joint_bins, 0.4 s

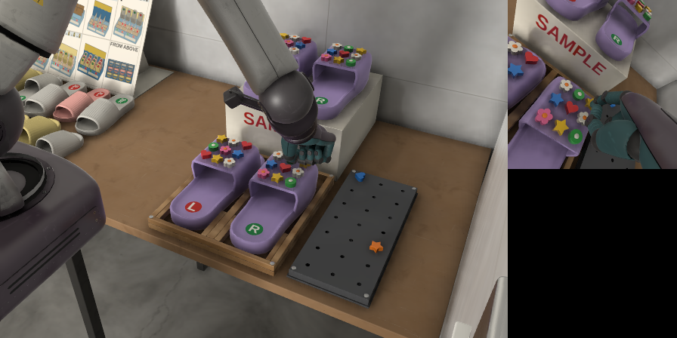R joints 24 44 -20 111 -83 -33 55, 459 -242 97, -5 0 -100, 100 0 -5, 0, tips 33 78 94, 28 106 123, 6 40 64, -10 38 58, -22 38 54. Torso joints 747. Base. Camera -233 -516 656, 71 37 -59, 46 -89 0

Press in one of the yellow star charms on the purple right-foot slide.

132 137 130 129 144 125 109 0 128 128 128 128 129 128 128 128 128 128 128 128 128 128 128 128 128 128 128
